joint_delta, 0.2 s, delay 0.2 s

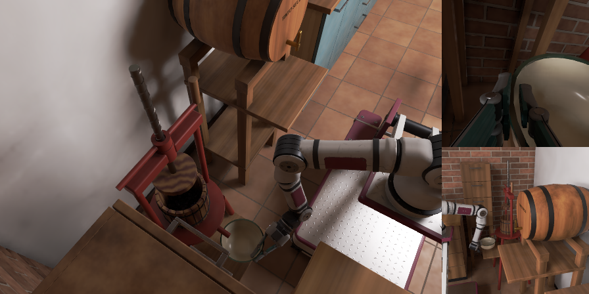R joints 71 99 5 101 -48 -77 -33, 642 -337 527, 89 -26 -38, -19 -96 21, 8. Torso joints 365. Camera 933 -220 1785, -42 -34 -84, -56 83 -6

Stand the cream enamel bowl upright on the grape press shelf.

R487534505400501546541494 T499
